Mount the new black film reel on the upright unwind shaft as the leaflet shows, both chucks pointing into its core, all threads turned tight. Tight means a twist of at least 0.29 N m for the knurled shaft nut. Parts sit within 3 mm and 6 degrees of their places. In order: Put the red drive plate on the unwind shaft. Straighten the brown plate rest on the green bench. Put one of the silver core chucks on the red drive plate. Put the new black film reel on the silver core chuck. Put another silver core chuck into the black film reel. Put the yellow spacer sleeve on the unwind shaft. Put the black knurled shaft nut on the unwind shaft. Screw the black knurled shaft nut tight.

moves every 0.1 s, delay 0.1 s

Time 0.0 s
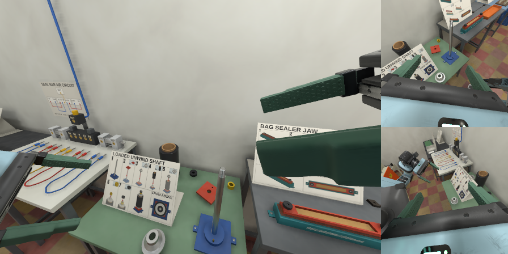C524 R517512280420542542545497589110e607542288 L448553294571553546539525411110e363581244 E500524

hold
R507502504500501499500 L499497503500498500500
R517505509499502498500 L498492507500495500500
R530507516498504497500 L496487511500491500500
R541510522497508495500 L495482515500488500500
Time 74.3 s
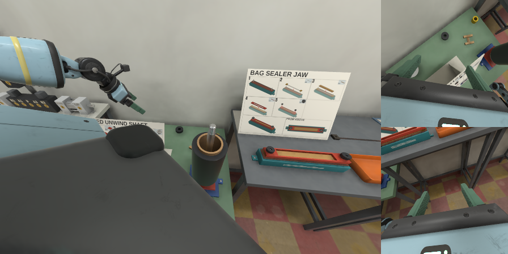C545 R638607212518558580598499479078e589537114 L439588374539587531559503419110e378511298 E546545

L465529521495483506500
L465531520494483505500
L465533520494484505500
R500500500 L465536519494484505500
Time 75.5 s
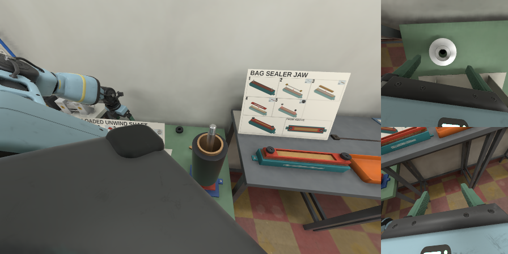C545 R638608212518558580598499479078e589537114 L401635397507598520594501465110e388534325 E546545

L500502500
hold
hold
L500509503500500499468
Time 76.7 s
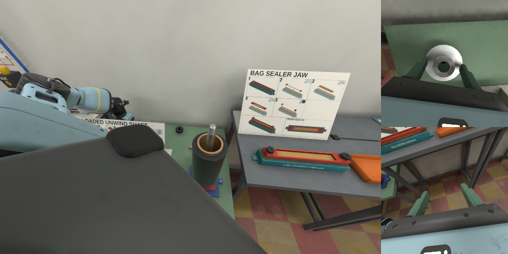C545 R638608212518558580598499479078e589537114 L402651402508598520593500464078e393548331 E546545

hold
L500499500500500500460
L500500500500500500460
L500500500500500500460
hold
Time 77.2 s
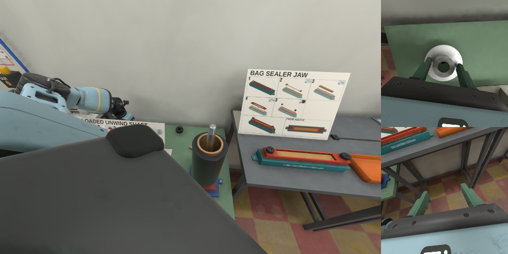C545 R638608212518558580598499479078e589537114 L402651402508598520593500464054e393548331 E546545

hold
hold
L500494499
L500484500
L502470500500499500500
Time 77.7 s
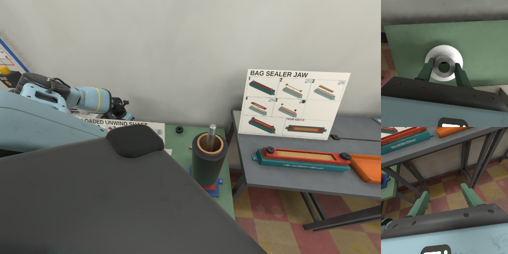C545 R638608212518558580598499479078e589537114 L402651402508598519593500464049e393548331 E546545

L507458498500497500500
L514453495e488473487
L521453492500501500500
L527456490500505500500
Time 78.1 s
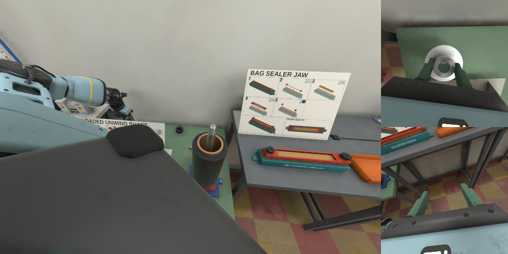C545 R638607212518558580598499479078e589537114 L405634401507598520594500466049e389538327 E546545

L530457488500507500500
L532458486500508499500
L533459485500510499500
L534461484500511500500
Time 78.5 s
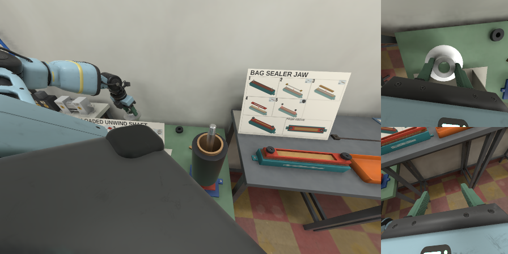C545 R638607212518558580598499479078e589537114 L417616395509598519591500458049e386527321 E546545

L535463482500511500500
L535464481500512499500
L536464480500513499500e497495494
L536465479500514500500
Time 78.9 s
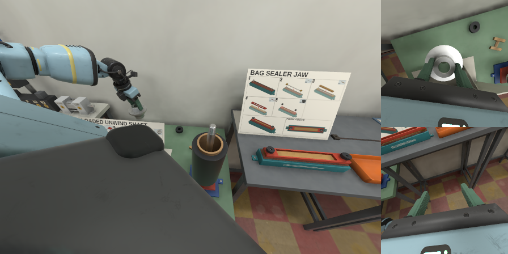C545 R638607212518558580598499479078e589537114 L432600388512598517582500443049e385521317 E546545

L536466478499515500500
L537467476499515499500
L537467475500515499500
L536468475500516499500
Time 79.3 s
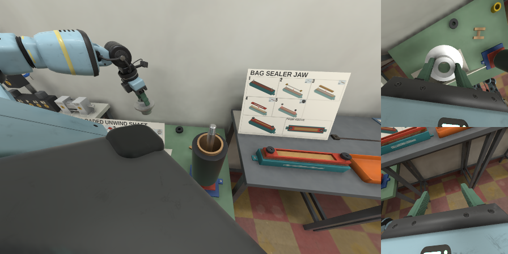C545 R638608212518558580598499479078e589537114 L447585378515598514568500426049e385520316 E546545

L537469474499516499500e506512513
L538470473499517500500e508518518
L537471473500517500500e513523523
L532476475500515499500e516532526
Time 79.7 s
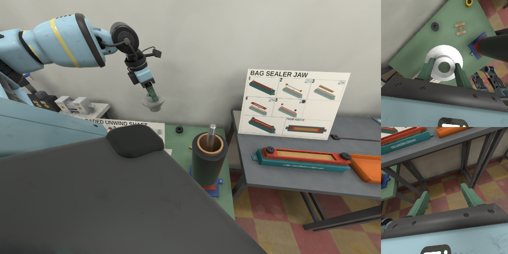C545 R638608212518558580598499479078e589537114 L463572367518598510548500412049e387524322 E546545

L524482480499511499500e520542528
L518487485499508499500e527556531
L515490487499507499500e537558530
L517487486499507499500e538541525
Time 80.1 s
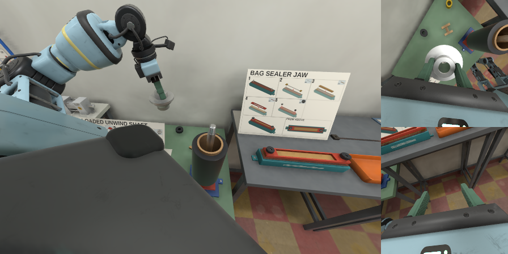C545 R638608212518558580598499479078e589537114 L474564358519598507531500405049e396542334 E546545

L520486483499509500500e532515519
L523484480500511500500e526496515
L524482479500511500500e522488513
L527481475500513500500e527485514
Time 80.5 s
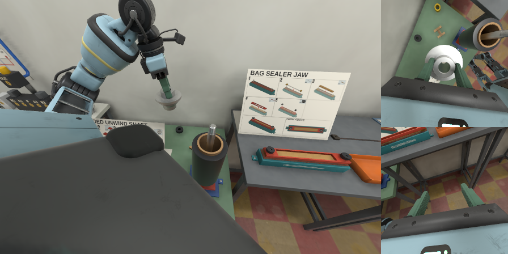C545 R638608212518558580598499479078e589537114 L482558351520598504518500402049e410551342 E546545

L530480472500514499500e532485514
L532479469500515499500e535483513
L533481468500516499500e536482511
L527487474499513500500e528483507
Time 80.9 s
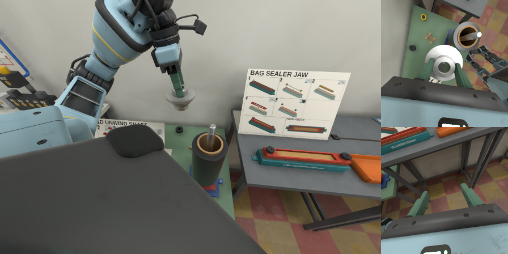C545 R638607212518558580598499479078e589537114 L494549339521598500497500400049e424544348 E546545

L519491481499509500500e519484503
L510495490500504499500e508491501
hold
L500499500
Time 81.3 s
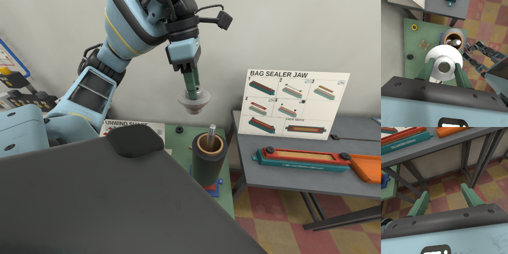C545 R638608212518557580598499479078e589537114 L503546330520598496483500401049e433539351 E546545

hold
hold
L506498494e505496501
L514498487e513489501
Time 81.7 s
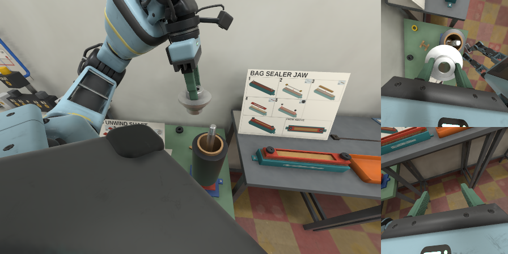C545 R638608212518558580598499479078e589537114 L504546330521598496483500401049e433539350 E546545

L523498480e520483501
L529498476e523478500
L526505479e520482499
L518512485e513494500
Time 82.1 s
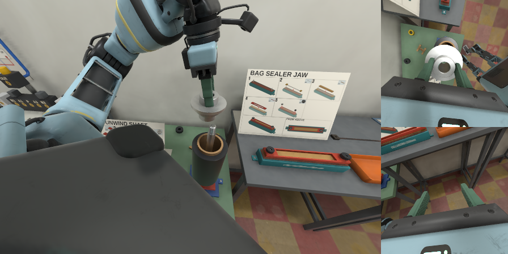C545 R638608212518558580598499479078e589537114 L514547321520598497483500401049e440532351 E546545

L508517492e505504501
L502518498e498507501
L500520500e495509501
L499523500e494512501
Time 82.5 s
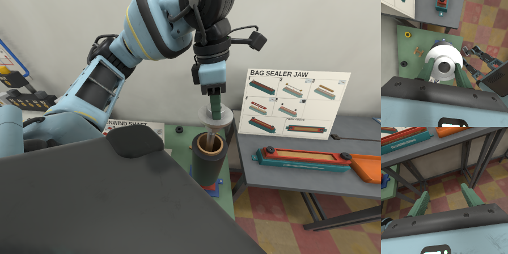C545 R638607212518558580598499479078e589537114 L517554318521598496483500401049e443532351 E546545

L499527500e494511500
L500531500
L500536501
L500538501501500500500
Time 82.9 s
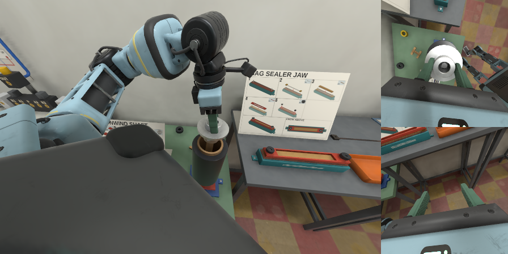C545 R638608212518557580598499479078e589537114 L517568318520598496483499401049e440538352 E546545

L500531501
L500523501
L500516501
L500513501
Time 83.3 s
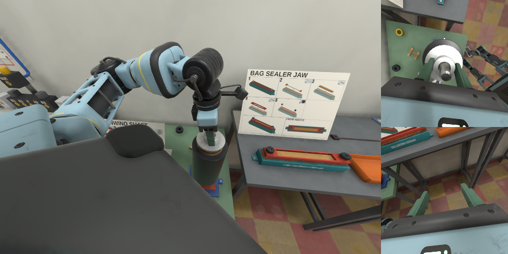C545 R638608212518558580598499479078e589537114 L517581318521598496483500401049e438544352 E546545

L500508501
L500502501
hold
hold
L500499501500500500500
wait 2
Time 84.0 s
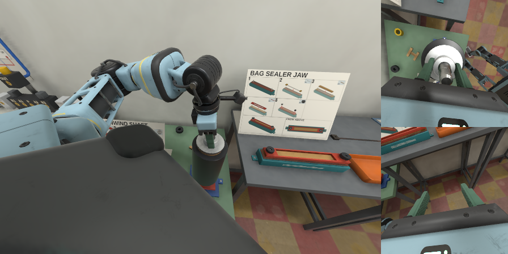C545 R638608212518558580598499479078e589537114 L517583318521598497483500401049e437546352 E546545

hold
L500499500
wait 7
L500499500500500500529
L500500500
hold
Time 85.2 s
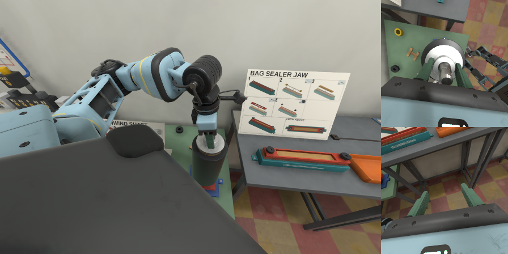C545 R638608212518558580598499479078e589537114 L517583318521598497483500401058e437546352 E546545

hold
hold
L498494500
L496485501500500501500
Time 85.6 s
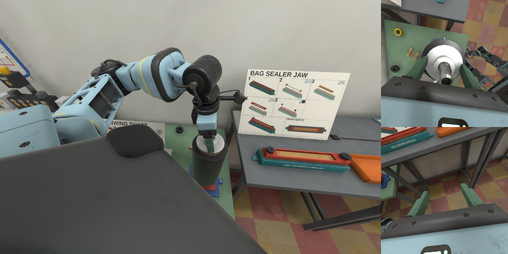C545 R638608212518558580598499479078e589537114 L517583318521598496483500401078e437546352 E546545

L496479501
L496479501
L497485501
L499493501
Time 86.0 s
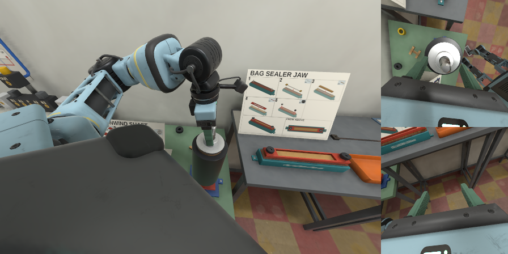C545 R638608212518558580598499479078e589537114 L515575318520598497483500401078e437543352 E546545

L500498500
hold
hold
Le497495500
Le495488499
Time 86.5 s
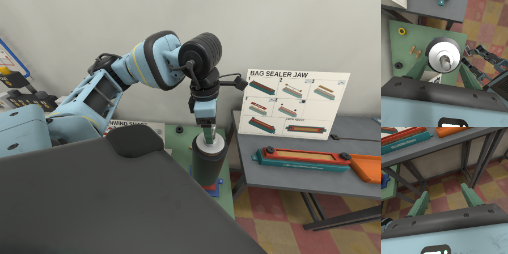C545 R638608212518558580598499479078e589537114 L515574318520598497483500401078e437542352 E546545

Le494483498
Le495481497
Le494481497
Le495483497
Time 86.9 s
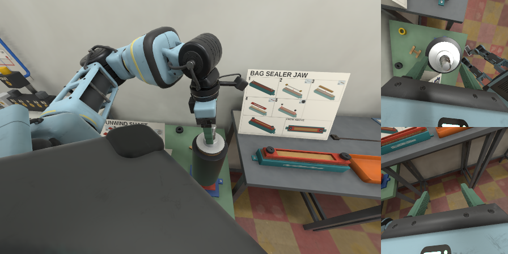C545 R638608212518558580598499479078e589537114 L515574318520598497483500401078e435536351 E546545

Le496483497
Re500499500 Le496482496
L501499500e497484496
L501500500e498488497
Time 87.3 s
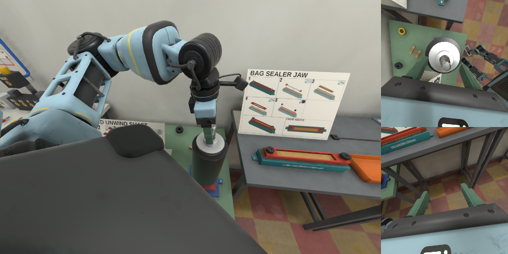C545 R638608212518557580598499479078e589537114 L515574318520598497483500401078e433528349 E546545

Le499496499
hold
hold
hold
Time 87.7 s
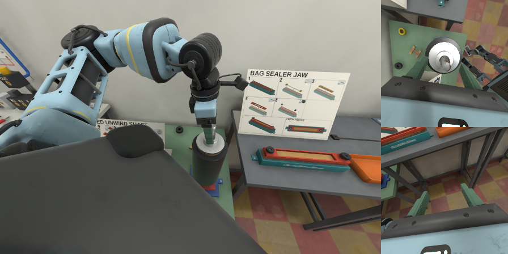C545 R638608212518558580598499479078e589537114 L515574318520598497483500401078e433525348 E546545

L512500500500500500494
L525501502500498501500
L537507507500495501500
L543514513500492499500
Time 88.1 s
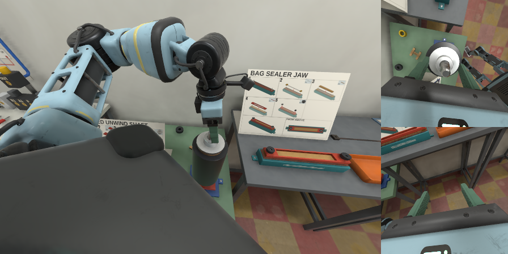C545 R638608212518558580598499479078e589537114 L521574319519598497484500401072e439524349 E546545

L541522520500489497500e531504502
L535528527500486496500e522507501
L528534533501484495500
L521537536501484494500
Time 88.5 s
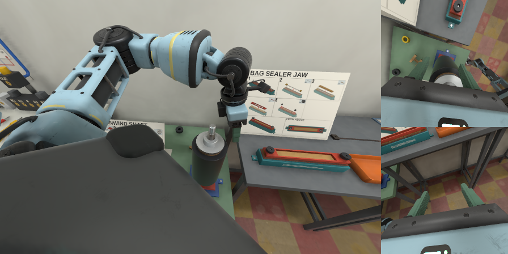C545 R638608212518558580598499479078e589537114 L538583327522598500500499400072e452525350 E546545

L514539537501484493500
L508540538502483493500
L504540538502483493500
L501540538503484493500
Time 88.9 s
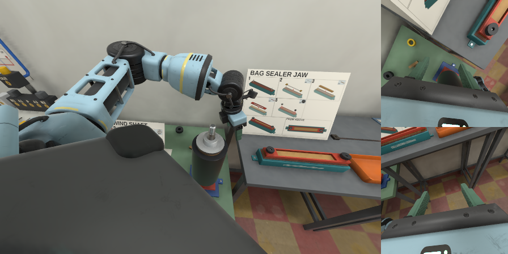C545 R638608212518558580598499479078e589537114 L545599343530595507525500403072e454534351 E546545

L499540539503485494500e496519501
L496540539503486494500e496518501
L494541538504487494500e496520500
L491542537504488494500e496522500
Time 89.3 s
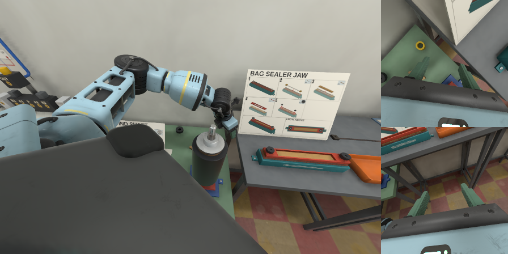C545 R638608212518557580598499479078e589537114 L546617359535592518546500411072e453543352 E546545

L491538538504489494500
L489542536503491496500
L491539534503494496500
L491537531502498497500
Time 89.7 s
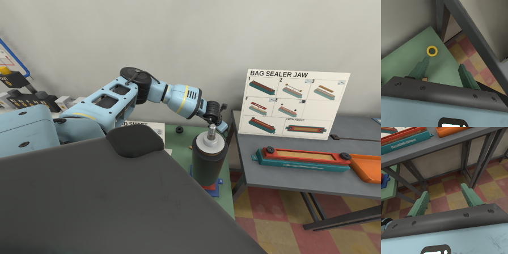C545 R638608212518558580598499479078e589537114 L542635375538588528559500420072e452553352 E546545

L494530523
L497521515501501499500
L499510507
hold
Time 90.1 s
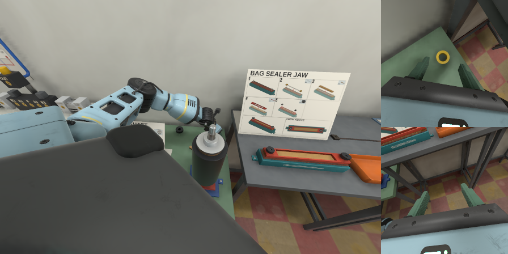C545 R638608212518558580598499479078e589537114 L540648385541586530560499420072e454561351 E546545

L500500500
hold
L501502501
L503509502e509502499
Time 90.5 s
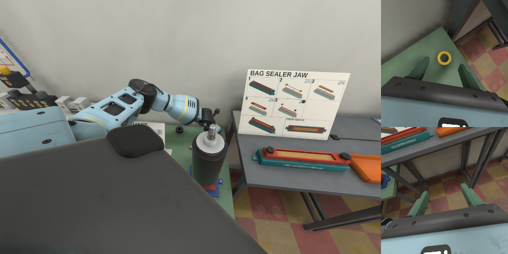C545 R638608212518558580598499479078e589537114 L540649386541586530560500420072e454561351 E546545

L506517504
L509521506
L509524506
L508520506501500500500
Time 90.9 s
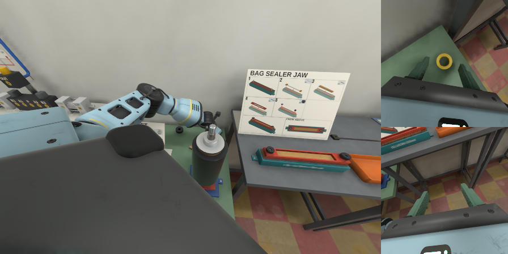C545 R638608212518558580598499479078e589537114 L543656388541586530560499420072e460564349 E546545

L506515505
L503508503
hold
hold
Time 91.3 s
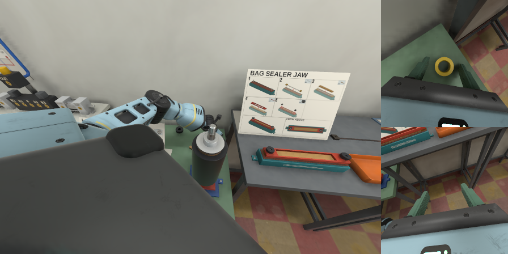C545 R638608212518558580598499479078e589537114 L545662390541586531560500420072e466570347 E546545

hold
L500500500500500500460
L500500500500500500460
L500500500500500500462
hold
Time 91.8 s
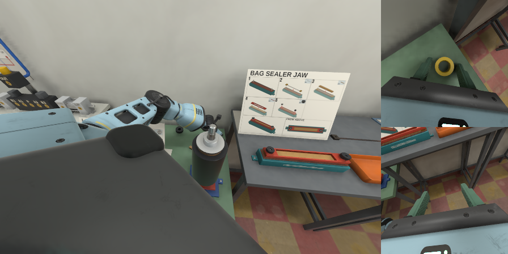C545 R638608212518558580598499479078e589537114 L545662390541586531560500420052e466570347 E546545

hold
hold
L500494500
L500483500
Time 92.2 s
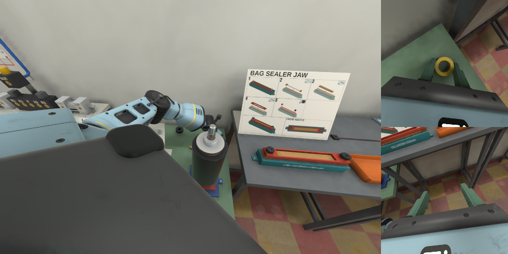C545 R638608212518558580598499479078e589537114 L545662390541586531560500420041e466570347 E546545

L499470499500502500500
L498460496500507500500
L495454492499511501500e477469510
L491452486499513501500e472468508
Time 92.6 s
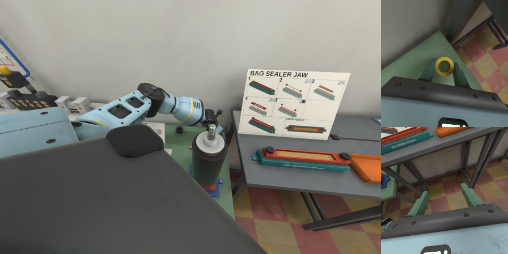C545 R638608212518557580598499479078e589537114 L545650389542586529557500418041e460563350 E546545

L488452480499515500500e466471505
L485453477499516500500
L483456474499516500500
L483456472499516500500
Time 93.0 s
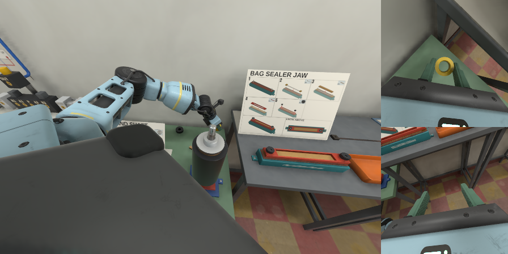C545 R638608212518557580598499479078e589537114 L540629381547586519538500407041e446550352 E546545

L483456471500516500500
L483458470500516500500
L482458469499516501500
L482458469499516501500e474487493
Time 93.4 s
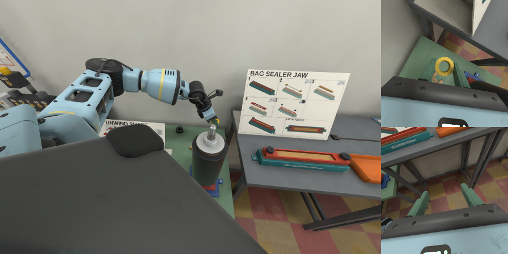C545 R638608212518557580598499479078e589537114 L532610369551586508515501401041e431543350 E546545

L483458469499515500500e475487492
L483459468499514500500
L483457468499514500500
L482459467499514501500
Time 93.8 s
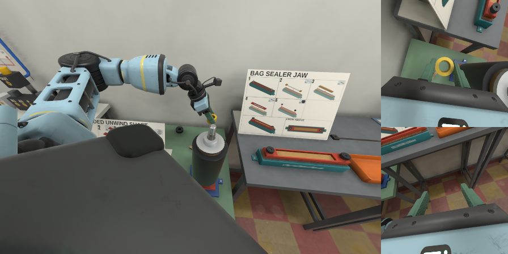C545 R638608212518557580598499479078e589537114 L524592355551586497493501400041e420539347 E546545

L483458467499513501500
L483458467499511500500
L484459468499510500500
L485461469499509500500
